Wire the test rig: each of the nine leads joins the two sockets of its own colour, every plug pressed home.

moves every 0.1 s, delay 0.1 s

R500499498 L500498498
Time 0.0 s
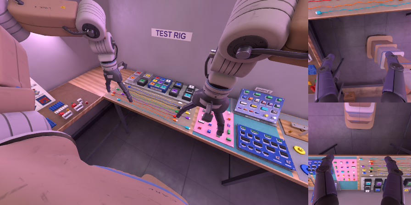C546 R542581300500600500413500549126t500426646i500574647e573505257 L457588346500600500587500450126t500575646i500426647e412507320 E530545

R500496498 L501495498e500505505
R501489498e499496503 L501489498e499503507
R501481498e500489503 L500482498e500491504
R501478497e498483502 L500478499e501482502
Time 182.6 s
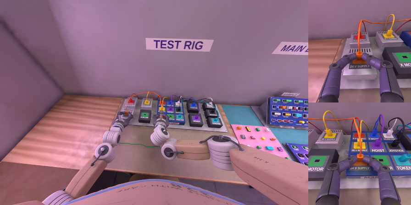C549 R514646349510549586599501489008t500489644i500514645e563596276 L454646353506537593600501493009t500512644i500487645e431613236 E500548

hold
hold
R501503500494500500500 L500506500494500501500
R502504501491500500500 L500507501491500501500
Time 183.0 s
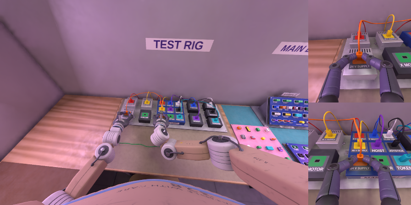C549 R514646349510552585599500488008t500489644i500514645e563596277 L454646354506539592600501493009t500512644i500487645e431613237 E500548

R502505500498500500500 L499508499497500500500
R502506498505500499500t500528483i500457471 L499508498504500500500t500472483i500542471
R502503498505500499500t500510495i500483493 L499506498504500500500t500490495i500517493
R502500498t500499500i500501500e501498503 L499502499t500501500i500499500
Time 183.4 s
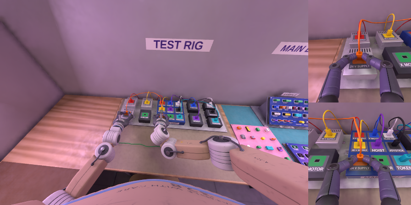C549 R514646349510550586599500489008t500488644i500514645e563596277 L454646354506537593600501493009t500512644i500487645e431613236 E500548

R502499499t500498500i500503500 L499500499t500503500i500497500
R502498499t500497500i500504500 L499499499t500502500i500497500
R502497495 L499496495
R500496490 L500495491
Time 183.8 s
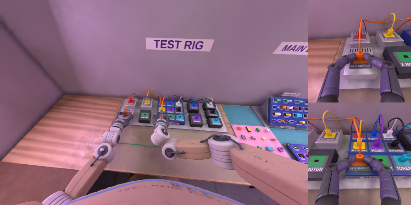C549 R515646348510550586599500489016t500484645i500517646e564595276 L454646352506538592600501493016t500517644i500484645e431612235 E500548

R499495485501500500500 L500495486
R498495482 L499494482501500500500i500498500e493500487
R498495485t500498501i500501501 L499495485t500502501i500497501
R499496489t500497501i500502501 L500496489t500503501
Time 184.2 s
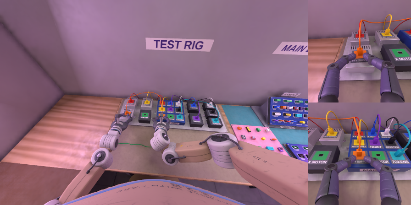C549 R514644342510550586599500489018t500483645i500518646e563594278 L453644346506537593600501493018t500517644i500483646e428613229 E500548

R500498494t500497501 Li500498501
Ri500501500 L501498498t500502501
Lt500502501i500499500
hold
Rt500499500
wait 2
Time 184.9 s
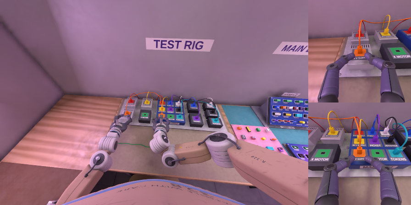C549 R514644340510550586599500489023t500480646i500520647e562594278 L453644345506537593600501493024t500520646i500480646e428613227 E500548

L501500499
hold
hold
hold
R501496499 L500496499e506498498
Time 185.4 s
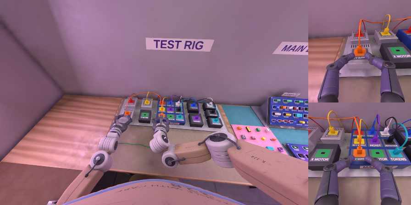C549 R514644340510550586599500489023t500480646i500520647e562594278 L454644345506537593600501493024t500520646i500480646e428613227 E500548

R501490499e501490500 L500489499e517491494
R501482498e501482500 L501481499e524482493
R501478498e501479499 L501478499e524478494
R501478499e501480498 L501479499e523478496
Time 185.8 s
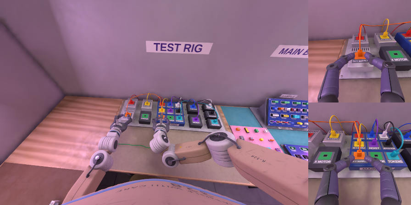C549 R514644340510549586599500489023t500480646i500520647e562594278 L453644345506537593600501493024t500520646i500480646e437612224 E500548

R501485499e501487498 L501486499e520483498
Le516492499
L500498499
hold
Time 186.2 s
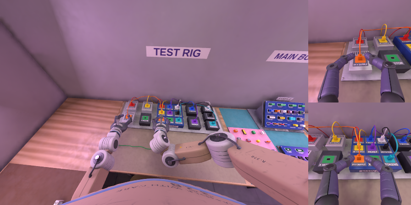C549 R514644341510550586599500489023t500480646i500520647e562594278 L453644345506537593600501493024t500520646i500480646e444612224 E500548

hold
R501498498 L500498498
R507497497498498498500 L499498496499501501500
R514497496494496496500 L498497493498502503500
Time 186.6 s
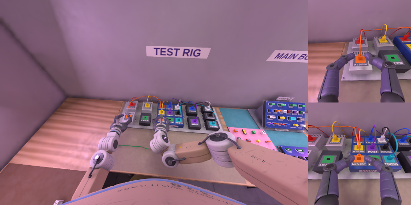C549 R515644340510551586599499490023t500480646i500520647e564594279 L453644344507538592600502492024t500520646i500480646e443612223 E500548

R525497493489493492500 L496496489496504506500
R534496490485490488500 L494495485495505508500
R539494490483488486500 L493495483494505509500
R541493490481487486500 L493495482493506510500
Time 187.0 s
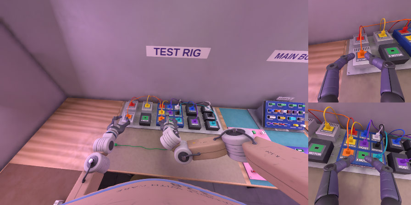C549 R529643337508566575598482506023t500479646i500520647e583592280 L451643338508546589598512485024t500520646i500480646e439612219 E500548

R540494489481487486500 L493494483494506510500
R541494490482486485500 L492495483494506510500
R541494491483487485500 L491495483493505510500
R543495491482487485500 L491495482493505510500
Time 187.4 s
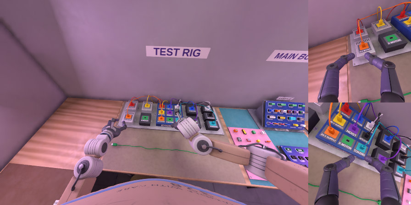C549 R547641332511583555588466533023t500479646i500520647e595600265 L447641331508556583593525474024t500520646i500480646e435611215 E500548

R541496491482487485500 L492495483493506509500
R540496491482488485500 L492496483493506510500
R536497492483489487500 L492498486492507511500
R531500492485490489500 L494499490490509512500
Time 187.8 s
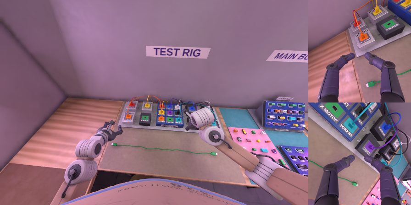C549 R563641328520591537573461556023t500479646i500520647e595603260 L444640325506564576587534464024t500520646i500480646e432611213 E500548

R524504494488492491500 L495502496487511514500
R519507495491494493500 L497506501485513515500
R516509496492495495500 L498508504484514516500
R515509496493495496500 L498507504484514516500
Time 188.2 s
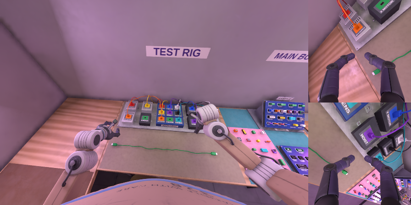C549 R574644325527593523560465572023t500479646i500520647e594603258 L442644324502581559567542439024t500521646i500480646e422612226 E500548

R515509495493495496500 L497507503484514516500
R516510495493495495500 L498508503483514517500
R515510493492495495500 L499508502483514516500
R515511490492493496500 L498509499483515515500
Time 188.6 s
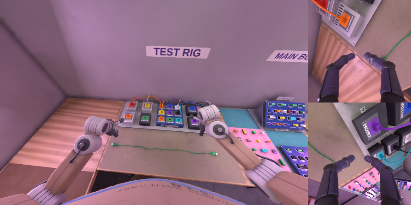C549 R581649323532594514552470580023t500479646i500520647e595604257 L441648325490592537541538417024t500521646i500480646e418610244 E500548

R514511481491490496500 L499510492484515513500
R512512472489488494500 L499512485485514512500
R511514465487485493500 L499514478485515512500
R511514461485483494500 L499515475485515511500
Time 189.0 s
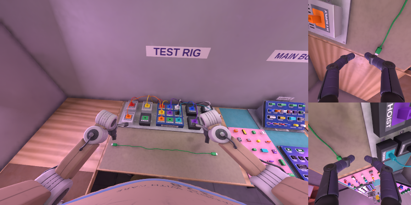C549 R587655312538592506534480592023t500479646i500520647e598605250 L440654318478596518515522404024t500521646i500480646e419609249 E500548

R510514461486484494500 L499515475486514510500
R509513463487485494500 L500514477487513509500
R507510472490488496500 L499511483489510507500
R504506482493493498500 L499506489493506504500
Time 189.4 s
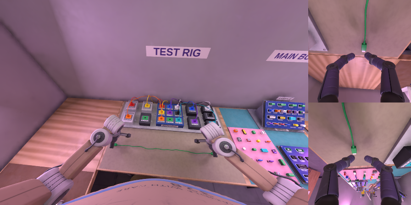C549 R591661297545589498511496599023t500479646i500520647e603605243 L439660309467594505494504400024t500521646i500480646e420609250 E500548

R502502491 L500503494
L500500497499501500500
R499498499500500500500 L500499499
hold
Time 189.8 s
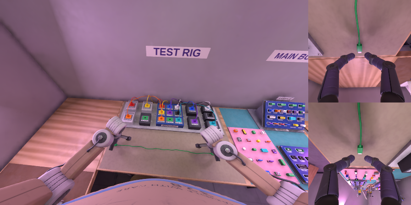C549 R592662295546589496509500600023t500479646i500520647e603605242 L439661308466594503491500400024t500521646i500480646e420609250 E500548

hold
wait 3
R498499500
hold
hold
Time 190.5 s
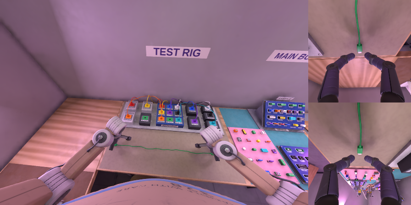C549 R591662295546589496508500600023t500479646i500520647e603605242 L439661308466594503491500400024t500521646i500480646e420609250 E500548

hold
R500501499 L500502499
R500504499 L500506499
R499509500500500499500 L500510499
R499511500 L499512499
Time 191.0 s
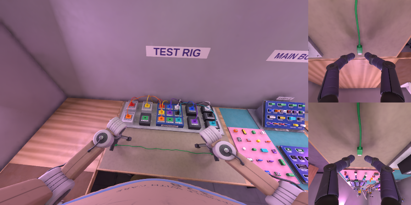C549 R591664295547588496509500600023t500479646i500520647e602605242 L440664308466594503492500400024t500521646i500480646e420609250 E500548

R499511500 L499512499500500500500
R499509499 L500510499
R499506499 L500506499
R500503498t500504500i500495500 L500503499500500500500t500495500i500505500
